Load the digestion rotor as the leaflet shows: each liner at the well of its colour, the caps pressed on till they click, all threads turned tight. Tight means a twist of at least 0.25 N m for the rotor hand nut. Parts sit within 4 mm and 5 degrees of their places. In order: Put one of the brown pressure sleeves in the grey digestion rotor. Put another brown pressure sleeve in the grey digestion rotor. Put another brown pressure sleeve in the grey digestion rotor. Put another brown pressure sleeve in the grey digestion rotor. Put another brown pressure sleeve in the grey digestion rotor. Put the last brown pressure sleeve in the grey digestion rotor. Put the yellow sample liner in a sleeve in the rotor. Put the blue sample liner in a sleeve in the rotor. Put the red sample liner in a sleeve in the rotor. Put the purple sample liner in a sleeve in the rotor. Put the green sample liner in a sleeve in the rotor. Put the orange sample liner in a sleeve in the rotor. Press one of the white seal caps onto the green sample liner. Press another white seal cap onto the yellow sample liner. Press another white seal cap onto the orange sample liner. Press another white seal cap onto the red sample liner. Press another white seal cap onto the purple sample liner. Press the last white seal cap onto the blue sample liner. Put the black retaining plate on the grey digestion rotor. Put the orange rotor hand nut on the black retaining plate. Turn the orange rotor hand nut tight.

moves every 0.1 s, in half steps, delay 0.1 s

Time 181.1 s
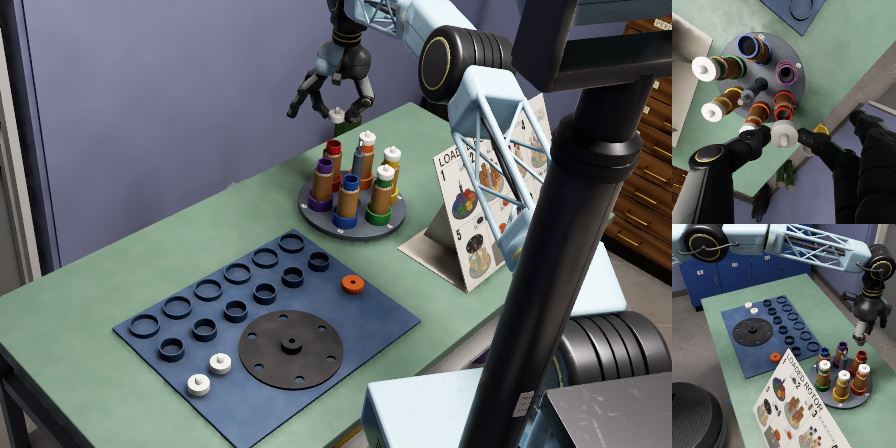C538 R520730637500600506402498522030t500472675i530594677m500526677r470595677e560641526

R502538502
R500522500
R500514498
hold
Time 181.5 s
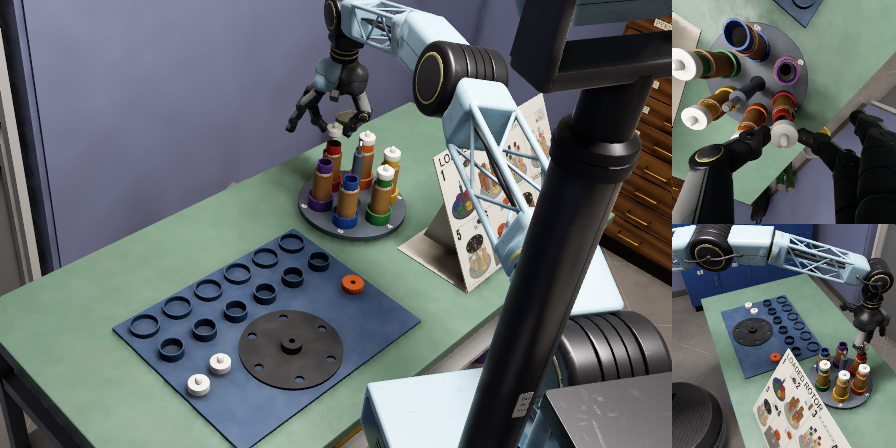C538 R520739638500600507402499521030t500472675i530594677m500526677r470595677e559646527

R500502500
hold
hold
R502506502498500500500
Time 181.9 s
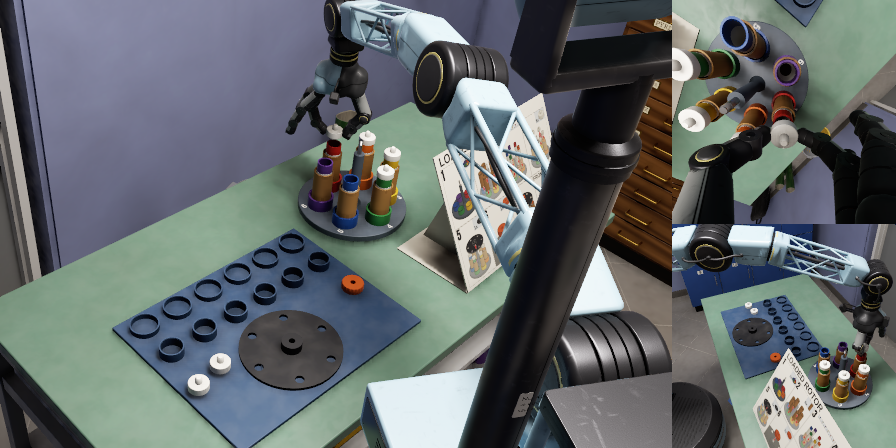C538 R520740638500600507402498521030t500472675i530594677m500526677r470595677e559646527

R504514502496500500500
R502520502
R500518500
R500516500500500500500
